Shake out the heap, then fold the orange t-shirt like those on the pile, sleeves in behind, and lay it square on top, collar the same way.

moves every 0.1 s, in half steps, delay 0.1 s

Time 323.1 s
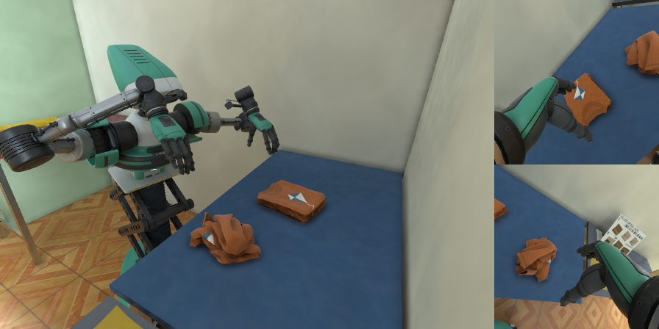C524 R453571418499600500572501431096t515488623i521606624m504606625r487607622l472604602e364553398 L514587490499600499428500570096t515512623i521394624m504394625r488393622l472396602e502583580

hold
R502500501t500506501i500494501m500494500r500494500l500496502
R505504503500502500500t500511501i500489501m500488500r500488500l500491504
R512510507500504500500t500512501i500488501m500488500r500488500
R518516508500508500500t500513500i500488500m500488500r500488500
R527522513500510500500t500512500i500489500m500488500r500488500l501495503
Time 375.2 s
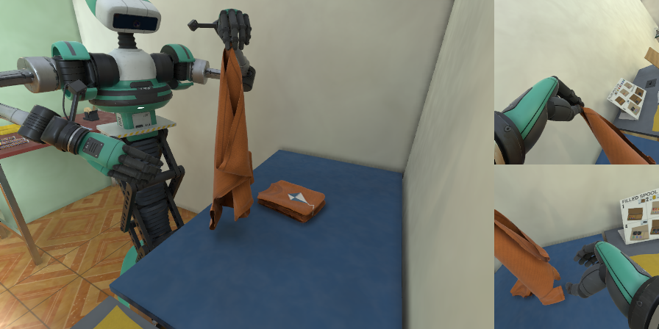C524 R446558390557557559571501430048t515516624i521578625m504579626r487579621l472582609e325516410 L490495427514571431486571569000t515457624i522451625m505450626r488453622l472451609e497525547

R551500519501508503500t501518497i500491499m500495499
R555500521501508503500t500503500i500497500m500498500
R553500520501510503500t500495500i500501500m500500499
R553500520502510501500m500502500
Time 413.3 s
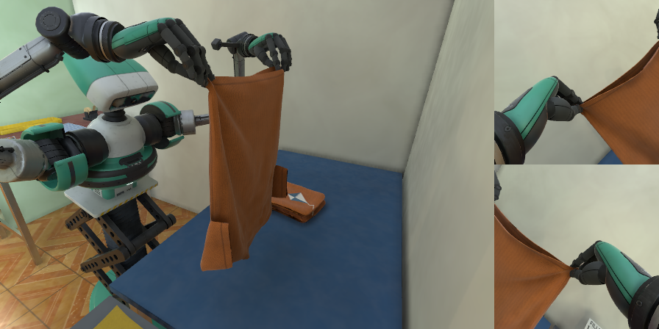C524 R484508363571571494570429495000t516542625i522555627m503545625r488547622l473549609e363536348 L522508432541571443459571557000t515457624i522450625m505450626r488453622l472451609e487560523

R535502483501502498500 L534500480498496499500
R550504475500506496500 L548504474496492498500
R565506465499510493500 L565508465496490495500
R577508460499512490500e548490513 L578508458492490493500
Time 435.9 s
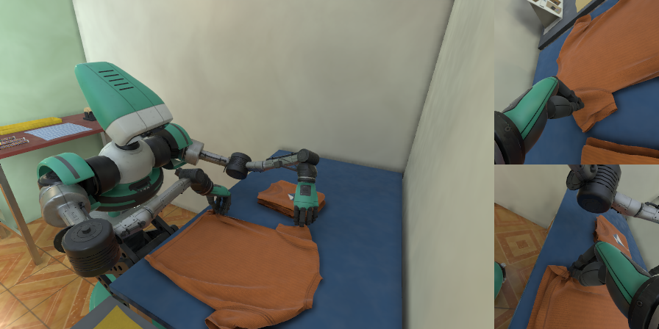C524 R474635453504600504566495575000t515543624i522549625m504548626r487547622l473549609e418595357 L545630427501600503520496598000t513452624i522450625m504448627r487452621l473449609e493609497

R492484486504500497500 L482468467503504499500t504485493i499509497m500506497
R494490490 L487480479t504480490i499512495m500507496
Lt503490496i500506498m500504498
Lt502500499i499500500m500501499
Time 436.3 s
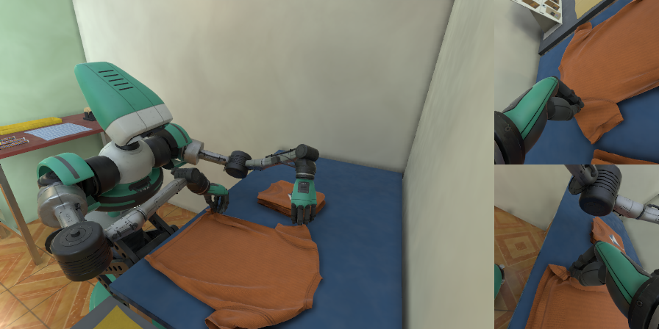C524 R473633451505600506566492575000t515543624i522549625m504548626r487547622l473549609e416595355 L542624422501600505522495597000t513451622i523452625m503449626r487450621l472447609e493606493

Lt501504501i500497501m501500500
hold
L498500499t501501500i501500500m500501500
hold
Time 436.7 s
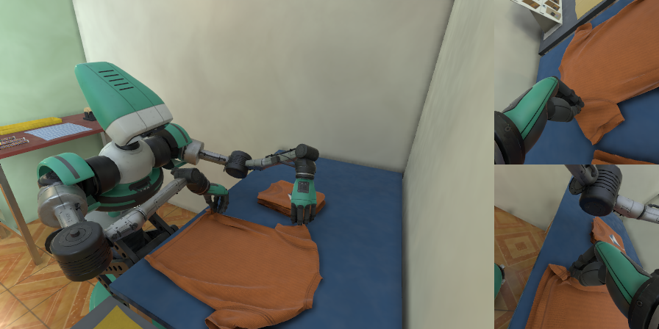C524 R473633451505600506566492575000t515543624i522549625m504548626r487547622l473549609e416595355 L542624422501600505522495597000t513454623i523450626m503448626r487450621l472447609e493606493

Lt501503500i500498501m499499500r500497501l500498500
L501500503t500513501i501490502m500490501r500490501l498490501
L503502506500498500500t500524502i500479502m499482501r500482501l499481501
L506506510499496502500t500524501i501481501m500484500r500480500l501482500
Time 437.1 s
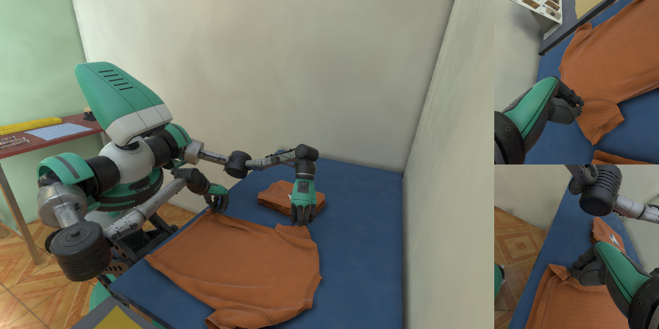C524 R473633451505600506566492575000t515543624i522549625m504548626r487547622l473549609e416595355 L542625422501600505522495597002t513461623i523445627m502443627r487443622l471441610e493606493

L508510511497494501500t501515500i500483499m501486499r500487499l501488499
L510514515497492501500i499492498r500493499l501494499
L509516516496492500500i498497498m501496499
L509516516496492500500
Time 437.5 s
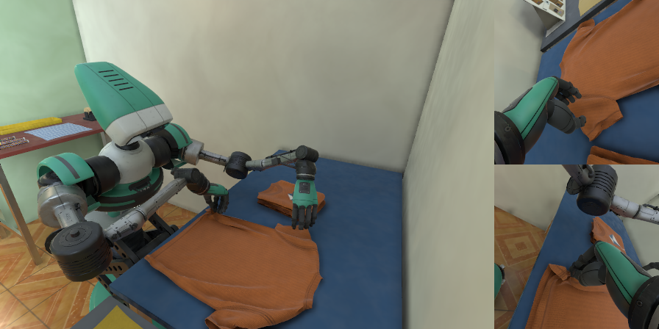C524 R473633451505600506566492575000t515543624i522549625m504548626r487547622l473549609e416595355 L544627425500600503517497599040t514481623i523426626m503426626r487426621l472425609e493609497

L509518516496492500500t501500501l500499500
L508518514497492501500t501499501i499500500m501501500
L508522514497494501500
L505522512
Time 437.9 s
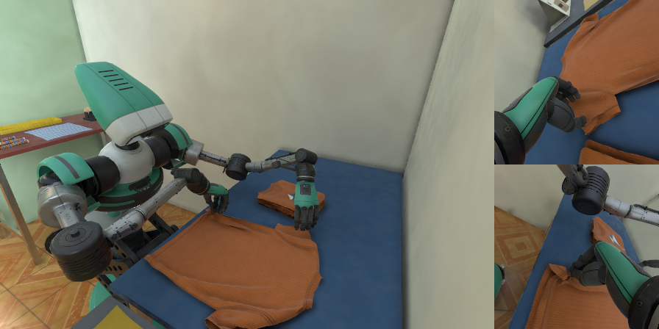C524 R473633451505600506566492575000t515543624i522549625m504548626r487547622l473549609e416595355 L545631427500600501512499599039t514480624i521426626m504426625r487426621l472424609e492612499

L504524509
L503522506
L503524504
L501524503
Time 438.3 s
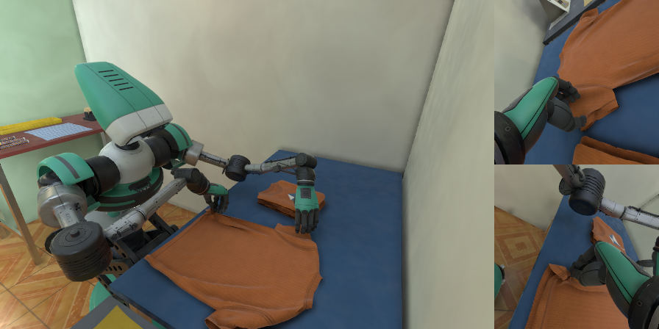C524 R473633451505600506566492575000t515543624i522549625m504548626r487547622l473549609e416595355 L546636429500600500511500599039t515480624i521426626m504427625r487426621l472424609e491615501

L499522502
L499520502
L500514500
L500508500
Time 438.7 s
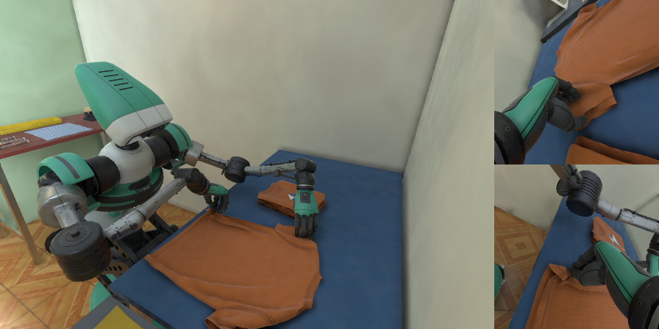C524 R473633451505600506566492575000t515543624i522549625m504548626r487547622l473549609e416595355 L546640429500600500511500599039t514480624i521426626m504427625r487426621l472424609e491616502

L500504500
L500504500
Lt501500500
hold
Lm499499500
Lt500497500i500503500m500503500r500503500l500503500
Lt500495500i500505500m500505500r500505500l500505500
L499504497i500505500l500505500
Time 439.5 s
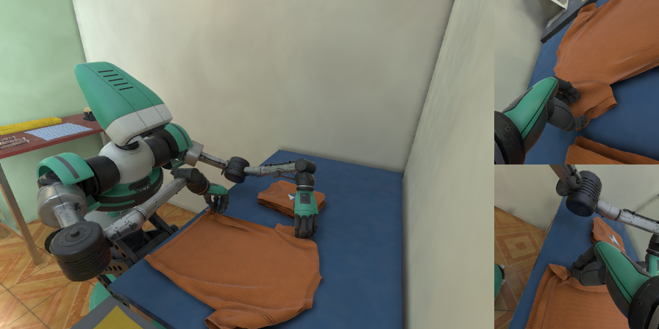C524 R473633451505600506566492575000t515543624i522549625m504548626r487547622l473549609e416595355 L546640429500600500511500599034t515478624i521428626m504429625r487428621l472427609e491617502

L499504497t500495500i500506500m500505500r500505500l500505500
L499504497t500496500i500506500m500505500r500505500l500505500
L499504497t500496500i500506500m500505500r500505500l500505500
L499504497t500495500i500506500m500505500r500505500l500505500
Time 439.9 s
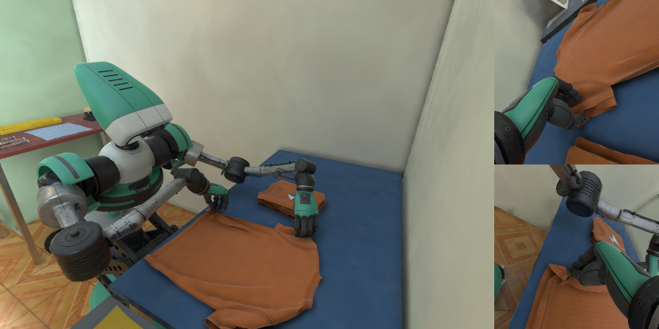C524 R473633451505600506566492575000t515543624i522549625m504548626r487547622l473549609e416595355 L546640428500600500511500599023t515473624i521435626m504436625r487435621l472433609e491617501

L499504497t500495500i500506500m500505500r500505500l500505500
L499504497t500495500i500506500m500505500r500505500l501505500
L499504497t500495500i500506500m500505500r500505500l501505500
L499504497t500495500i500506500m500505500r500505500l500505500
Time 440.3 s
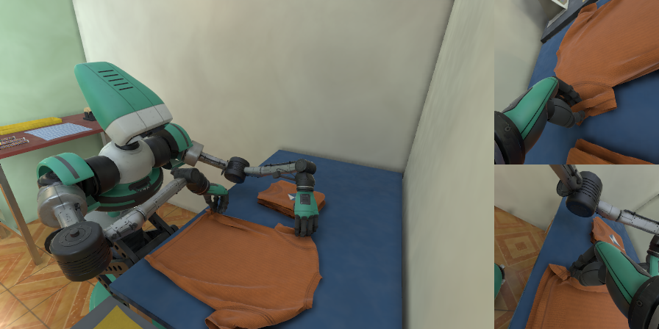C524 R473633451505600506566492575000t515543624i522549625m504548626r487547622l473549609e416595355 L546640428500600500511500599013t515469625i521441626m504441625r487440621l472439609e491616501

L499504497t500494500i500507500m500505500r500505500l500505500
L499504497t500494500i500507499m500505500r500505500l500505500
L499504497t500494500i500508498m500505500r500505500l500505500
L499504497t500493499m500505500r500505500l500505500
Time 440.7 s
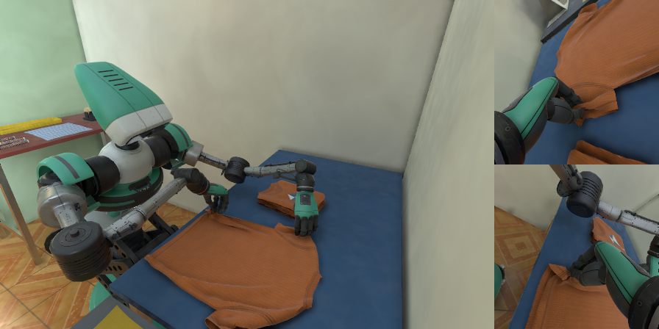C524 R473633451505600506566492575000t515543624i522549625m504548626r487547622l473549609e416595355 L546640427500600500511500599001t515464625i521448626m504447626r487447622l472446609e491616500

Lm500506500r500505500l500505500
Lt501486496i499506498m500503498r500505500
Lt504469487i498515494m501507496
Lt506454474i497524488m501511493
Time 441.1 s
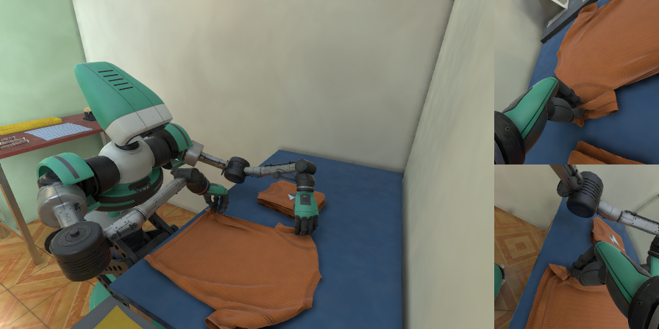C524 R473633451505600506566492575000t515543624i522549625m504548626r487547622l473549609e416595355 L546640427500600500511500599000t515462625i523449626m504450626r487453622l472451609e491616500

Lt507452469i495527485m501513492
Lt507452470i494526486m501514492
Li496528485
Li496528485
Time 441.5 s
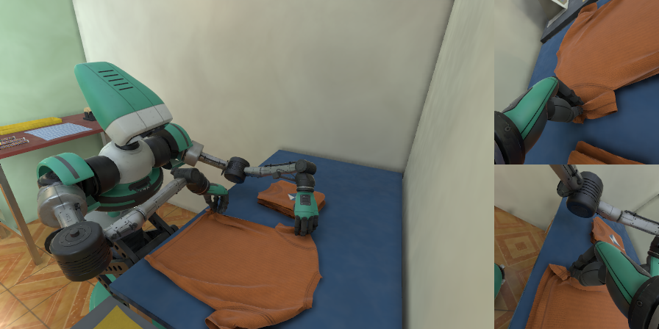C524 R473633451505600506566492575000t515543624i522549625m504548626r487547622l473549609e416595355 L546640427500600500511500599000t514459625i522448626m503450625r487453622l472451609e491616500

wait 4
L500498500502500501500
L498492499
L499486497503502499500
L497480496
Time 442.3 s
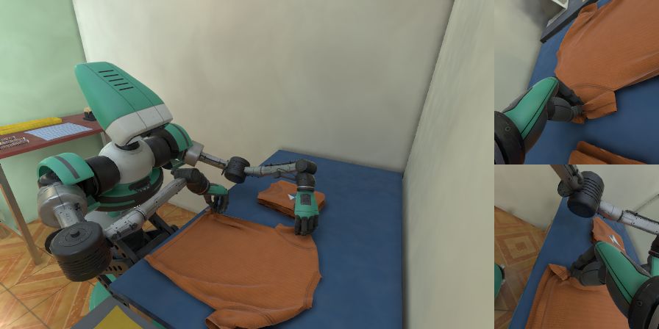C524 R473633451505600506566492575000t515543624i522549625m504548626r487547622l473549609e416595355 L546639427500600501512499599000t513458624i522448626m502449625r487453622l472451609e491615500

L496476495503502499500
L495474493502504501500
L494472490502504501500
L492470486503504499500
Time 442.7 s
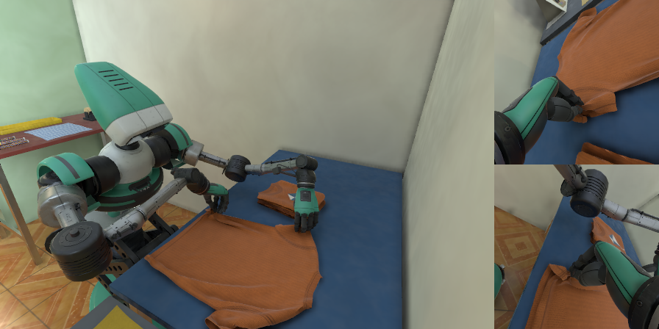C524 R473633451505600506566492575000t515543624i522549625m504548626r487547622l473549609e416595355 L545635426500600502514498599000t513458624i522448626m502449625r487453622l472451609e492613498

L489468483503504499500
L487468479503504499500
L485466473503504499500
R498498499 L481468469503504499500
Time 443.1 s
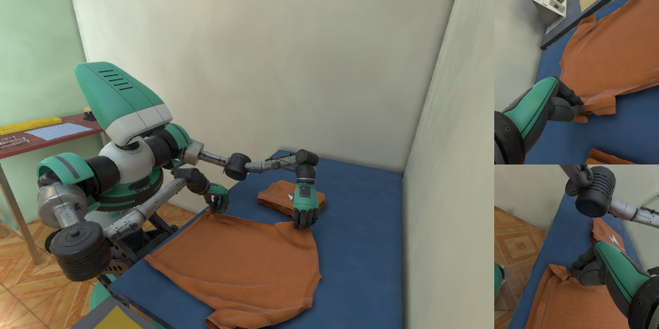C524 R473633451505600506566492575000t515543624i522549625m504548626r487547622l473549609e416595355 L543628422501600504517496599000t513458624i522448626m502449625r487453622l472451609e492609494

R493492492501500498500 L479468463503506499500
R489488483504502497500 L477472460504506500500
R487486479505502496500 L474474456504506500500
R485488478505500496500 L471476452503506499500
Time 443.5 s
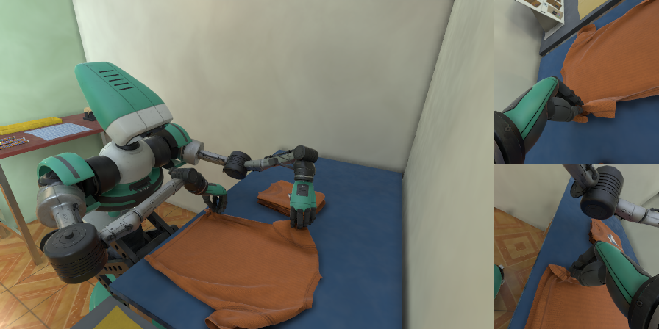C524 R471631448507600507567490574000t515543624i522549625m504548626r487547622l473549609e413595352 L538622414501600507520493598000t513458624i522448626m502449625r487453622l472451609e492604487

R486488476505500496500 L470482451503506499500
R485490473504500497500 L469486449504504497500
R483494472504500497500 L470492447504504497500
R483496472504502497500 L470496447503506499500
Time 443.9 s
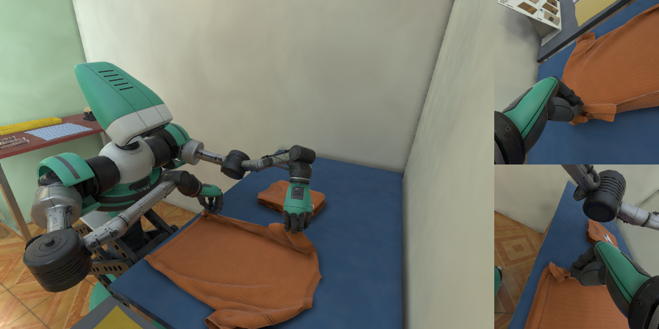C524 R469629444509599510566487574000t515543624i522549625m504548626r487547622l473549609e408595349 L533620405502600509523491597000t513458624i522448626m502449625r487453622l472451609e490601482

R484500475505502496500 L469502449503506499500
R486502476 L470506451503506499500
R485504478504500497500 L472512455504506497500
R487504479504500497500 L475516459503506499500
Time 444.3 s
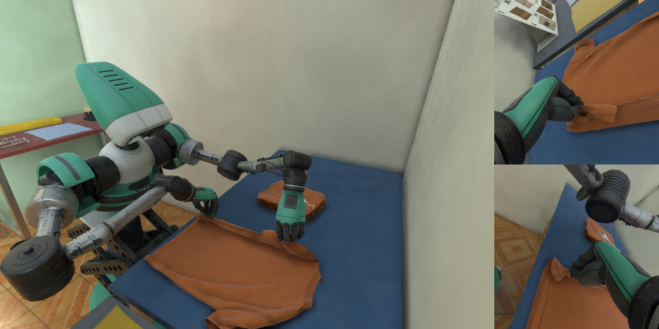C524 R466629439512599512567483573000t515543624i522549625m504548626r487547622l473549609e400596345 L527620395503599511527488596000t513458624i522448626m502449625r487453622l472451609e488598474

R488508480505500496500 L477518462503504499500
R491510484505500496500 L482522467503504499500
R492510486504500497500 L484524471503504499500
R493510487504502497500 L486526476503506499500
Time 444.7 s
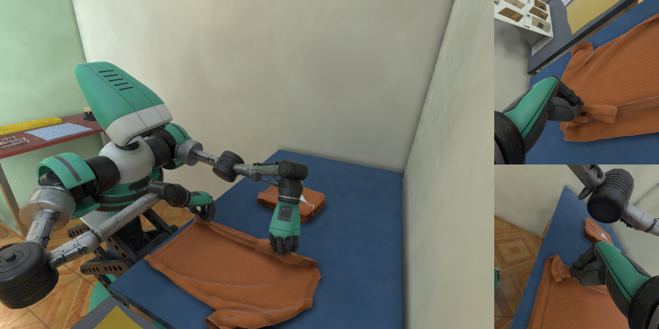C524 R464631435514598515566479572000t515543624i522549625m504548626r487547622l473549609e393598342 L523625388504599513530486594000t513458624i522448626m502449625r487453622l472451609e484597468

R494512490 L488524480e492494486
R493512492504500497500 L490524485501504498500e497496494
R496512495t508540473 L494524490502504496500e498498495
R496512495502500496500t508538474 L495524493503504499500e495498493
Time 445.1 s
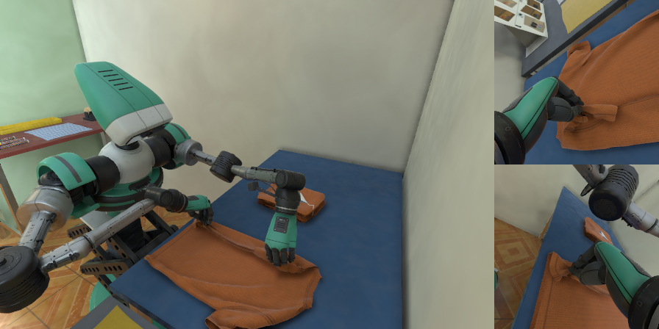C524 R462634433516597518566476571000t513548622i522549625m504550627r487547622l473549609e388600340 L520630384506599515534484593000t513458624i522448626m502449625r487453622l472451609e482596464

R499510497 L497522494e497498494
R499508497501502498500 L497518496500502500500e499500497
R498508499503500499500 L498516499501502498500e500502500
R497506501503500499500 L498514499e499500497
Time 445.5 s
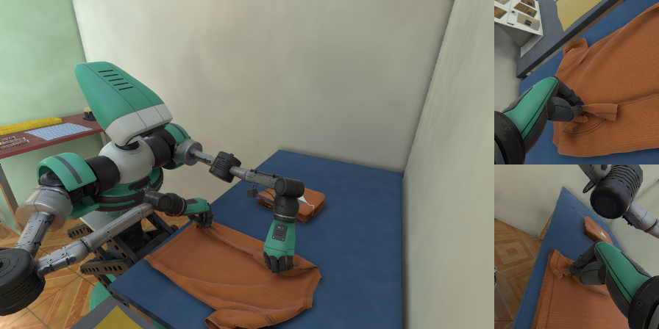C524 R462635433517597518566475571000t513548622i522549625m504550627r487547622l473549609e387601340 L520634383506599516535483592000t513458624i522448626m502449625r487453622l472451609e481595464

Le501500498
R500500500 L500502500
hold
hold
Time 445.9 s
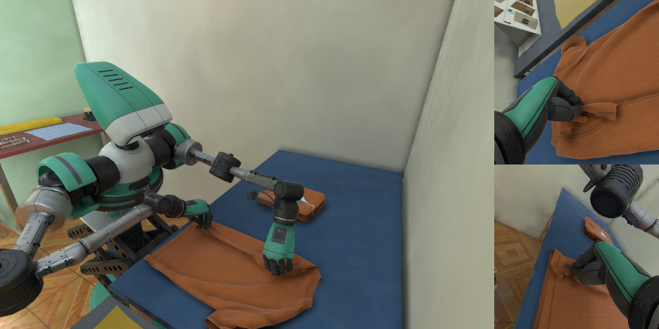C524 R462636433518597519566474570000t513548622i522549625m504550627r487547622l473549609e386601340 L520636383506598516535482592000t513458624i522448626m502449625r487453622l472451609e482596464

hold
R497502496 L499502497
R497504494 L497504496
R495506493 L497504496
R495506493 L497504496
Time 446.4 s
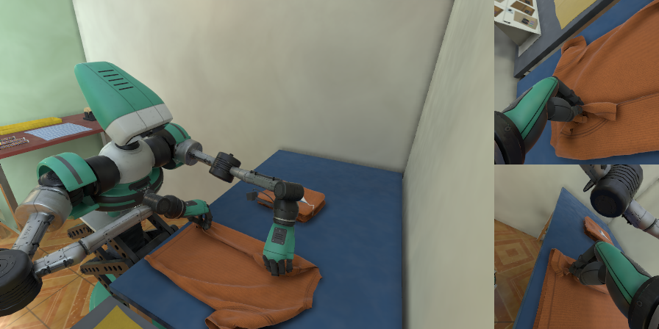C524 R462637432518597519566474570000t513548622i522549625m504550627r487547622l473549609e385601340 L520636383506598516535483592000t513458624i522448626m502449625r487453622l472451609e481596463

hold
hold
hold
hold
R497498496t508537475 L496500498t509455471e504488497
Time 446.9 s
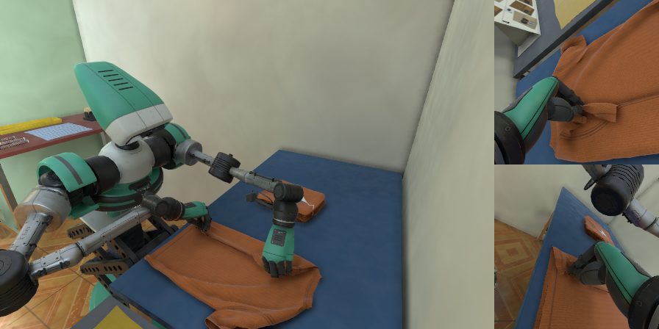C524 R461637431518597519566474570000t513548622i522549625m504550627r487547622l473549609e383601340 L519637382506598516535483592000t513458624i522448626m502449625r487453622l472451609e481596463

R496498495t506526484i497484492m501492493r500506500l498505501 L496498495t507466481i498519490m502507495r500494501l499495501e502486496
R495498493t503500498i499504499m500511500r499514501l497516501 L498496495t503494496i499499498m501492499r499485501l498484501e498486495
R496498495t501475503i499521501m500516498r500522501l499524500 L497498494t502518500i500483500m501485499r498473502l499477500e499492493
R497498494t501470503i500519501m500520499r500521500l502521499 L497498494t503524501i500480499m501482500r500482500l501483499
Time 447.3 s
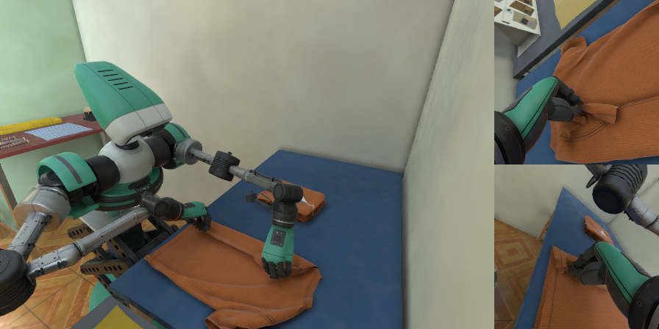C524 R460637430518597519566474571000t513548621i522553626m504555626r487556623l470559611e382601339 L519637381506598516535482592000t513457623i521445626m503444625r486443623l471440610e481593462

R497498494t501476502i499517500m500515499r501512499l502511499 L496498495t502525501i500481499m501484501r502492498l501491499
R497496494r501506499l501504499e491486495 L496496495t500511500i500492499m501491500r502496498l501495499
R497496494t500498500e493480496 L496494495t500502500i500499500m501497500
R498492495497502501500 L496490495
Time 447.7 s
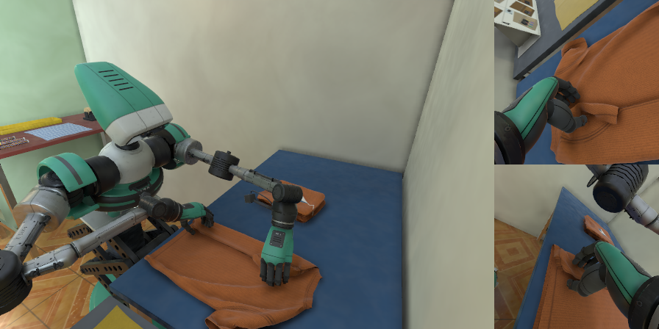C524 R460637429518597519566474570036t515521624i521572626m504573625r488572622l472575609e381600339 L518636380506598516535482592040t515481624i521426625m504427625r488429622l472427609e480593462

R500484496495502504500 L497480496t500498500m500501500e499482502
R503470499492502507500 L496468500497498501500e511480513
R505460498490504510500 L496454503495494502500
R507454499487504511500 L493446505494494503500
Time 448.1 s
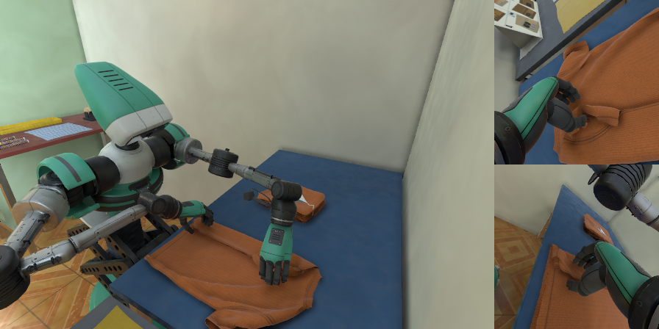C524 R460633428515598515568479570037t515521625i521573625m504573625r488574622l472575609e384595339 L517632379506599516535483592038t515480624i521427625m504427625r488426621l472425609e482589463

R507456499486504513500 L491444509491492504500
R508458502487502511500 L490444510489492503500
R509460505489500512500 L491446513486492504500
R512464507490500510500 L489446517486492504500
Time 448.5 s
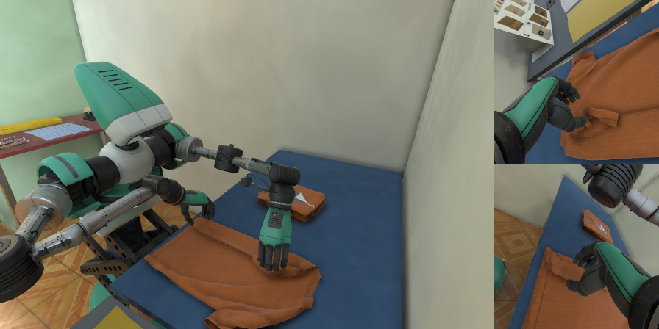C524 R461625427508599507571489570037t515521625i521573625m504574625r488574622l472575609e390591340 L516622380504599510530489595037t515479624i521427625m504427625r488426621l472425609e485589469

R511466508491500509500 L486450517488492505500
R510476508492500507500 L488462514491494504500
R506484506 L492476510494496503500
L497490505
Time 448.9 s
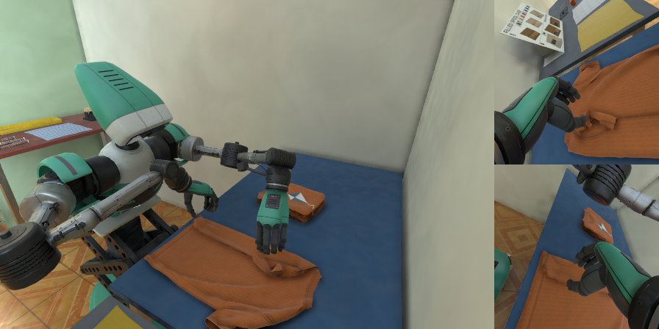C524 R463619429501600500571499571037t515521625i521573625m504574625r488574622l472575609e398585343 L513612383500600501525499597037t515479624i521427625m504427625r488426621l472425609e490590478

hold
L497500501500500500500
hold
hold
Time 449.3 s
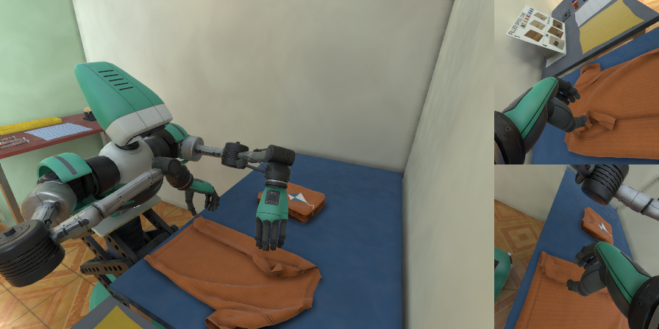C524 R464618429501600500571499571037t515521625i521573625m504574625r488574622l472575609e398585343 L513611384500600501525500597037t515479624i521427625m504427625r488426621l472425609e490590478

hold
B500496500
L500498500 B500486500
B500471501
